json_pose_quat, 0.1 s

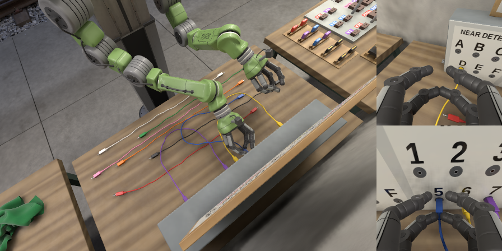R 720 39 69, 86 -1 -51, -1 -100 0, 20, tips 18 -18 146, 18 18 146, -18 9 143, -18 -10 142. L 622 266 148, 83 25 -49, 29 -96 0, 20, tips 18 18 147, 18 -18 147, -18 -4 142, -18 7 142. Base. Camera 796 -205 710, -40 19 -90, 59 80 -10
{"right": {"position": [0.720, 0.039, 0.069], "rotation": [0.001, 0.870, -0.004, 0.493], "gripper": 0.020, "thumb": [0.018, -0.018, 0.146], "index": [0.018, 0.018, 0.146], "middle": [-0.018, 0.009, 0.143], "ring": [-0.018, -0.010, 0.142]}, "left": {"position": [0.622, 0.266, 0.148], "rotation": [0.074, -0.855, -0.128, -0.498], "gripper": 0.020, "thumb": [0.018, 0.018, 0.147], "index": [0.018, -0.018, 0.147], "middle": [-0.018, -0.004, 0.142], "ring": [-0.018, 0.007, 0.142]}, "base": [0.000, 0.000, 0.000]}

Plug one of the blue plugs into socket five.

{"right": {"position": [0.730, 0.037, 0.071], "rotation": [0.001, 0.867, -0.004, 0.499], "index": [0.018, 0.018, 0.147], "middle": [-0.018, -0.009, 0.134], "ring": [-0.018, 0.008, 0.134]}, "left": {"position": [0.624, 0.266, 0.146], "rotation": [0.075, -0.855, -0.128, -0.497], "index": [0.018, -0.017, 0.147], "middle": [-0.018, 0.009, 0.134], "ring": [-0.018, -0.007, 0.135]}}
